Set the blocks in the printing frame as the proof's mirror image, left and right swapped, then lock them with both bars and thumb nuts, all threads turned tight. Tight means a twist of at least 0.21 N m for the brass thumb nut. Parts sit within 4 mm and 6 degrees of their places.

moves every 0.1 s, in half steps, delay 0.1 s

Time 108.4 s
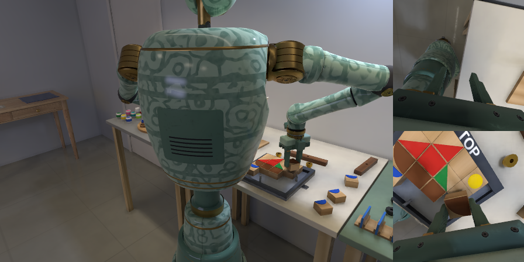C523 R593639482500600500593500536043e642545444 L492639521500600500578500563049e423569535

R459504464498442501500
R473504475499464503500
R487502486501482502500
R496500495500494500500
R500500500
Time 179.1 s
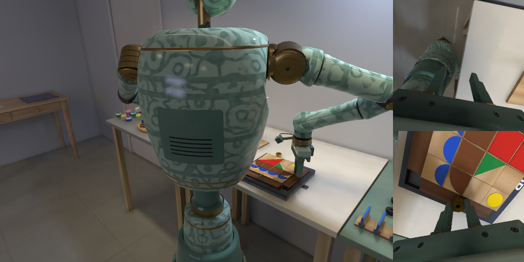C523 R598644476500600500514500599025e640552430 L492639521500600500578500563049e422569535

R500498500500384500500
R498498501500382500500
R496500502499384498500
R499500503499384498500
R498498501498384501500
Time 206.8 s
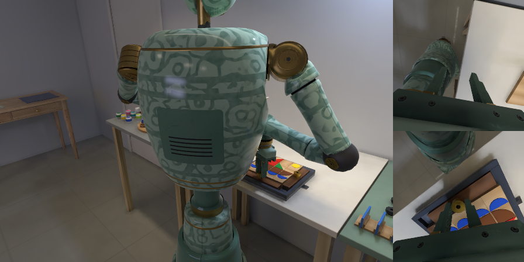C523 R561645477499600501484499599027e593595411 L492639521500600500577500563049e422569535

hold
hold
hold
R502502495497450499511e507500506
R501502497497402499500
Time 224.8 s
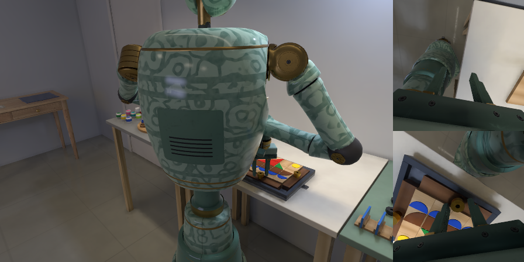C523 R560645478500600500402500481038e612590427 L492639521500600500578500563049e423569535

R498500501500384500500
R497500499500386500500
R499500498498386501500
R499498498498384501500
R499498498500384500500
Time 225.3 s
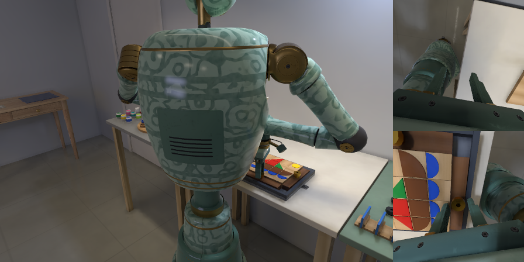C523 R560645477500600499461500408038e618587435 L492639521500600500578500563049e423569535

R499500498500384500500
R500500500500384500500
R498498501500384500500
R499498498498384501500
R501500497498384501500
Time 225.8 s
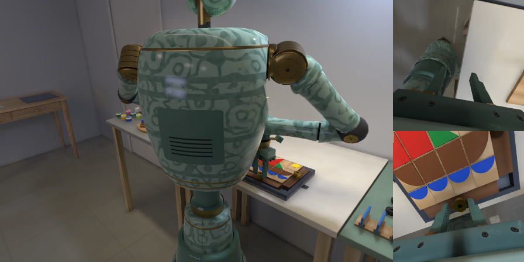C523 R560645477501600500564500424038e623583443 L492639521500600500578500563049e423569535

R502500499500382500500
R500498500500384500500
R499498498498384501500
R500500500498384501500e510486517
R502500499500384500500
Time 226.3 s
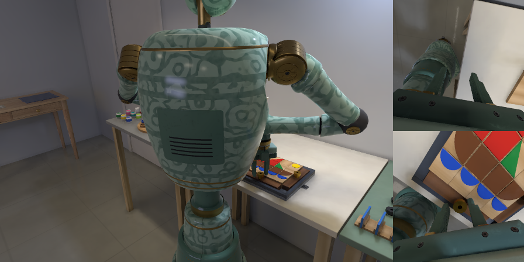C523 R560645477500600500594499534038e626578451 L492639521500600500578500563049e422569535

R502500499500400500481
R500498500500480500500
R497498499499568503500
R497500499501610502500
R496500500500618500500
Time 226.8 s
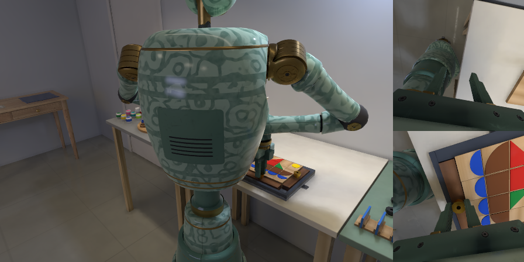C523 R561645477500600501587500549025e626577450 L492639521500600500578500563049e423569535

R495500498500618500490
R493500499500618500500
R493500499500618500500
R493500499501620502500
R491500500501618502500
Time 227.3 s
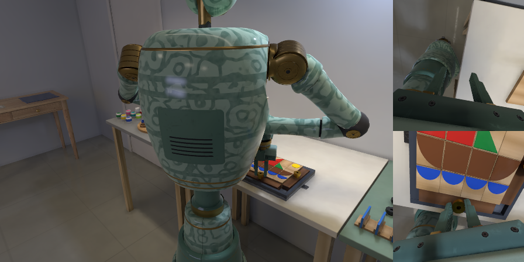C523 R561645477501600500589499454025e624581445 L492639521500600500578500563049e423569535

R492500502501618502500
R490500502501618502500e479522468
R491500504503620501500
R491500504503620501500
R492500506503618501500
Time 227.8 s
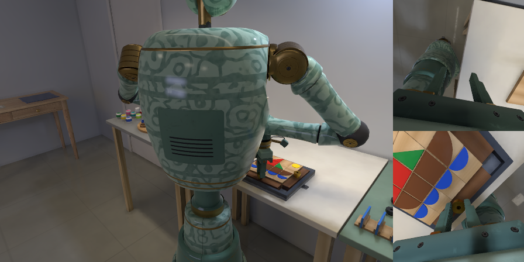C523 R561645477502600499500499400025e620585437 L492639521500600500578500563049e423569535

R492500506503620503500
R494500507503620503500
R494500507503620501500
R496500506503618501500
R497500508504620500500
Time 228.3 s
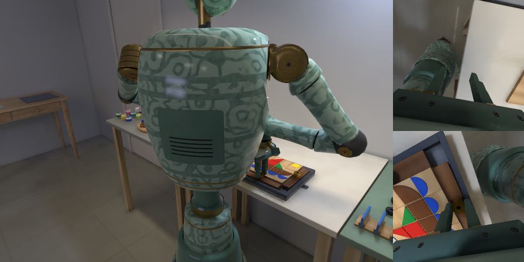C523 R561645477500600498406499465025e612590427 L492639521500600500578500563049e422569535

R498500501500496500500
R500500496498446501490
R499500498498476501490
R499500498500500500490
R499500498500500500490
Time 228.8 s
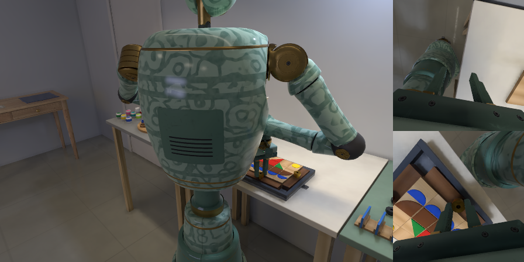C523 R560645477500600498404499472025e612590428 L492639521500600500577500563049e422569535

R499500498500502500490
R500500500502510499500
R499500503504520498500
R499500503503520501500
hold
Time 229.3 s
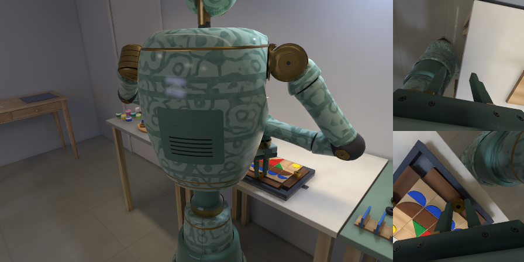C523 R560645477500600500402500480026e612590426 L492639521500600500578500563049e423569535

hold
R500500500500504500516
hold
hold
hold
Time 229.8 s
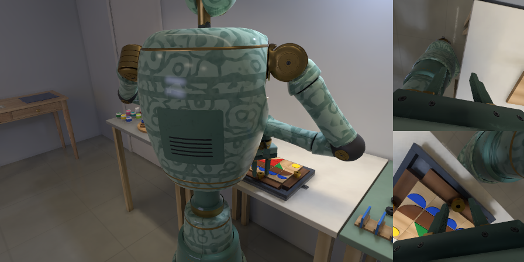C523 R560645477500600500402500483042e612590426 L492639521500600500578500563049e423569535

R500492500
R500468500
R500454504502496499538
R506462517500488500500
R512472536500476500500
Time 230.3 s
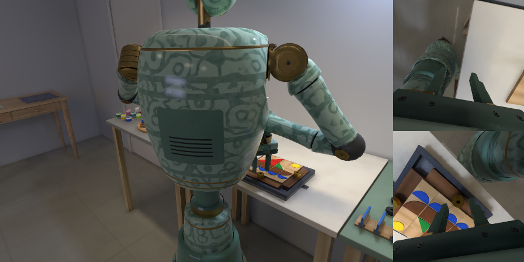C523 R560639478500600500402500481072e613590429 L492639521500600500578500563049e422569535

R521468561500458500500
R529458581500444500500
R531452591500436500500e518488586
R532452593500434500500e512484585
R531450591500434500500e512480583
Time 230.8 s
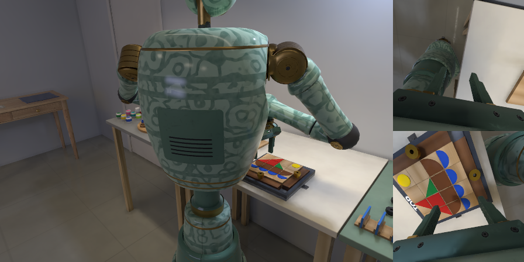C523 R566629495500600500418500443080e617588444 L492639521500600500578500563049e423569535

R534450592500434500500e508476580
R531452591500436500500e505472577
R531450591500436500500e508462575
R530450590500436500500e507460572
R528456580502442499500e503462560
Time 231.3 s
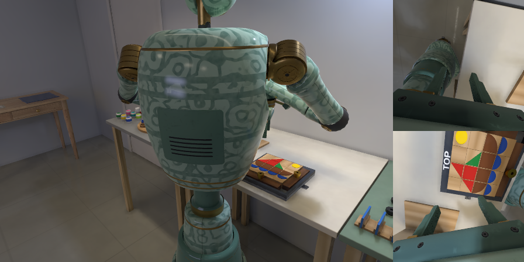C523 R576615523500600499472499404080e619578470 L492639521500600500578500563049e423569535

R520468559502456499500e500474542
R512480536500474500500
R505492515501488502500
hold
R501500497502500499500
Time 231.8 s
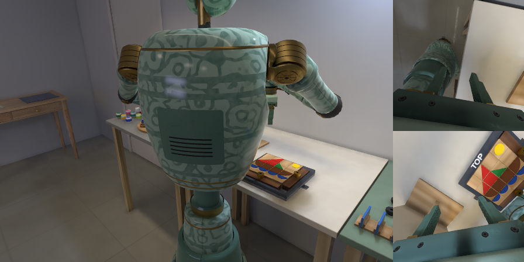C523 R580609535499600499501499400080e619574477 L492639521500600500578500563049e422569535

hold
hold
hold
hold
hold
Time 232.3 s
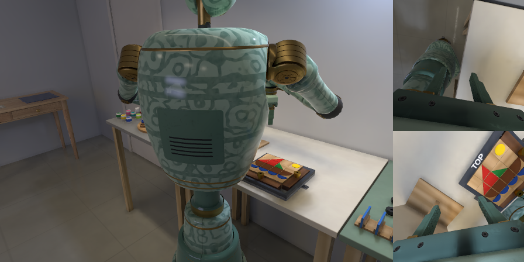C523 R580608535500600500501500400080e619574477 L492639521500600500578500563049e422569535

hold
hold
hold
hold
hold
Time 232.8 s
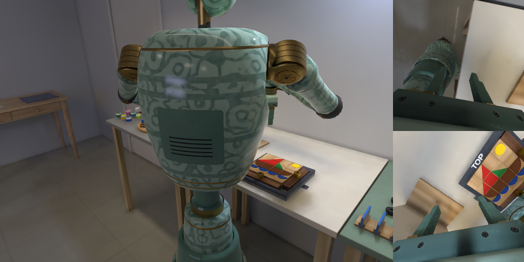C523 R580609535500600500501500400080e619574477 L492639521500600500578500563049e422569535

done
